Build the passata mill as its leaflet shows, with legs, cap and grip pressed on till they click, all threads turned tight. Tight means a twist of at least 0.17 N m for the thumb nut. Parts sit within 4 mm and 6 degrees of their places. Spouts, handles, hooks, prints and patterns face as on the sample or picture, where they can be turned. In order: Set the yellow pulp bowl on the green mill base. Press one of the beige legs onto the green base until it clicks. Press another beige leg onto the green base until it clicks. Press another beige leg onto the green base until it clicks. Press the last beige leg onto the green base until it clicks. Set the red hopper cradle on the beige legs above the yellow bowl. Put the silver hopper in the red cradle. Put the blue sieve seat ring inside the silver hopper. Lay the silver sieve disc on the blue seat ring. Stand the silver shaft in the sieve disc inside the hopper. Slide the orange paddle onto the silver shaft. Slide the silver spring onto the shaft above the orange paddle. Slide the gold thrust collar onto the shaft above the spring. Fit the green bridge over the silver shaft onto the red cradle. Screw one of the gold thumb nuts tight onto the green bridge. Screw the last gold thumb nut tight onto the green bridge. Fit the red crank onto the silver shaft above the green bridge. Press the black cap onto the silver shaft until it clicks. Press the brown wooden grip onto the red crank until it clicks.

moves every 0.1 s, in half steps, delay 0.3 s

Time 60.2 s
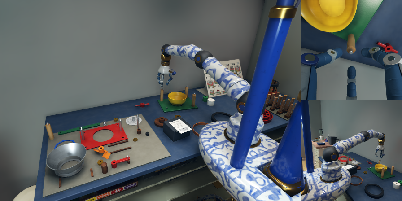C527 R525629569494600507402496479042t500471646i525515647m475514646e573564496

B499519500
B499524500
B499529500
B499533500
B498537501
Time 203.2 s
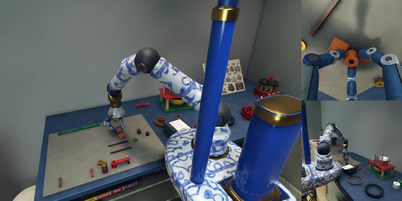C527 R456657471500600501438499578031t500477646i520512646m480512646e499544423

Rt500504500i496498500m504498500
Rt500504500i496498500m504497500
Rt500506497i492495496m508495496
Rt500518490i477486484m523486484
Rt500529480i465480469m535479469
Rt500531479i463479466m537479466
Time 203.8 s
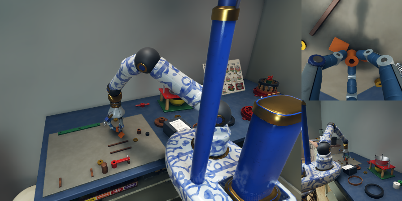C527 R456657471500600501438499578021t500482647i516509647m484509647e499544423

Ri464479467
hold
hold
hold
hold
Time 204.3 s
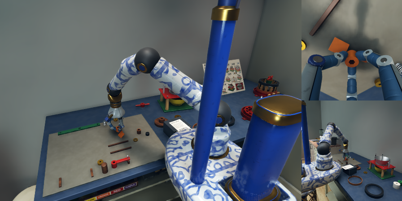C527 R456657471500600501438499578017t500484645i514508645m486509646e499544423

hold
R500496500
R502484501
R504468505500498500500
R521458520500492500500
R541454539500484500500
R558450554500480500500e536466523
R567450563500478500500e538468526
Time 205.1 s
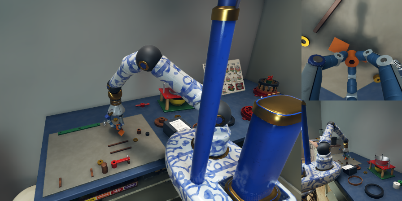C527 R456652472500600501437499577017t500484645i514508645m486509646e500542423

R572450566501476498500
R572450566501476498500
R571452568500476500500
R573452568498476499500
R571454568499476497500
